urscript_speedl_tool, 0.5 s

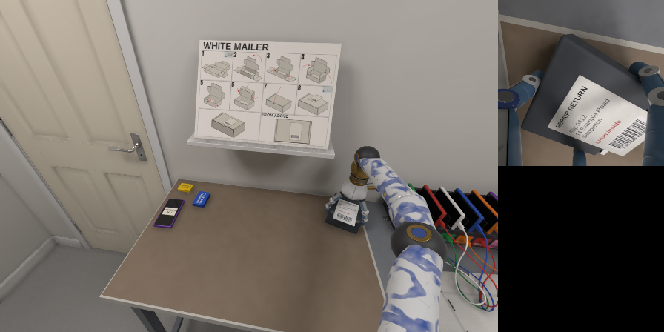R 387 663 608, 0 100 1, -49 1 -87, 120, tips 0 -56 151, 66 34 148, -65 34 147. Base. Camera 719, 0 59 80, 100 0 0

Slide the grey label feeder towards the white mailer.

speedl(in_tool([-0.002, -0.001, -0.023, 0.00, 0.00, 0.00]), a=5)
rq_move(67)
set_thumb([0.000, 0.000, 0.000])
set_index([0.000, 0.000, 0.000])
set_middle([0.000, 0.000, 0.000])
set_base([0.000, 0.000, 0.000])
